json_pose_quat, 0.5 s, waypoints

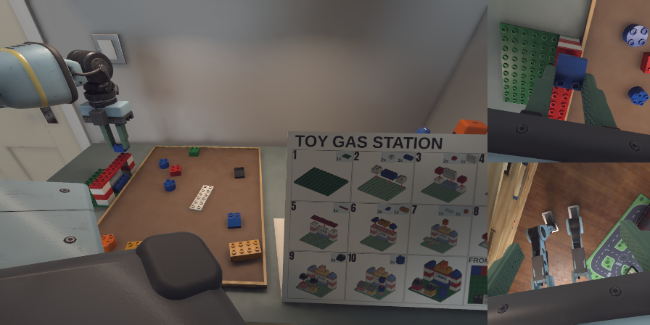R 339 -135 178, 0 0 -100, 0 -100 0, 110. L 223 727 116, 0 0 -100, 75 -67 0, 30. Base. Head 53 34. Camera 181 70 426, 50 66 -57, 80 -60 0
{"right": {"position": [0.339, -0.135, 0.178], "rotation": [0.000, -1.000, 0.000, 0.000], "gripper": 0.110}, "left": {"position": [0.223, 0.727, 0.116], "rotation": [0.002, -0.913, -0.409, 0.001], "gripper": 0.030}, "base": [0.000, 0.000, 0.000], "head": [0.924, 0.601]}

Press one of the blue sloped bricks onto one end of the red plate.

{"left": {"position": [0.221, 0.728, 0.107], "rotation": [0.001, -0.907, -0.422, 0.004], "gripper": 0.000}}
